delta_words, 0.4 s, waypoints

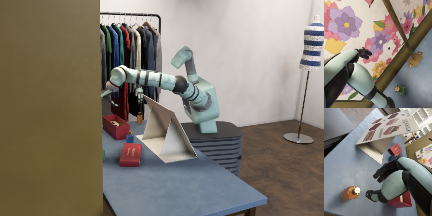R -132 551 2137, 0 100 0, 19 0 -98, 30, tips 12 18 104, 18 61 106, 3 61 105. L -279 447 1551, 5 99 11, 98 -7 21, 81, tips 13 31 89, 18 -110 90, 3 -110 91. Base. Camera 707, 1 27 96, 100 -3 0

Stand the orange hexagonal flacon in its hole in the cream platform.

R near 1 tipaway 0 close 1t500500500i500498500m500500500 L left 11 up 12 near 33 tipnear 6 ccw 4 tipleft 3t500500500i501500500m500500500 B500499500
